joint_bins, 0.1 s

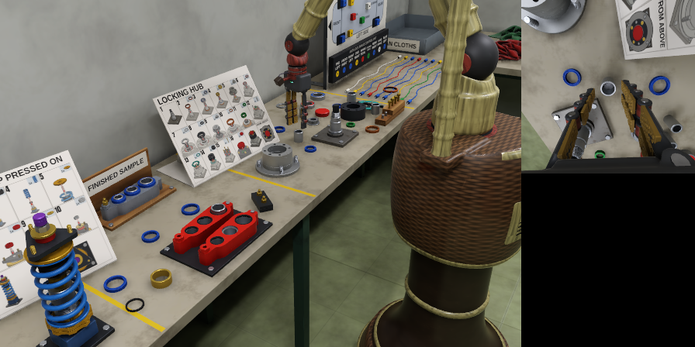R joints -6 30 30 86 1 34 96, 622 63 81, -1 1 -100, 100 -3 -1, 48. Torso joints 258. Base. Camera -621 1229 799, 69 -54 -48, -64 -77 -5

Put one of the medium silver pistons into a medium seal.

128 129 128 128 128 127 141 94 128 128 128 128
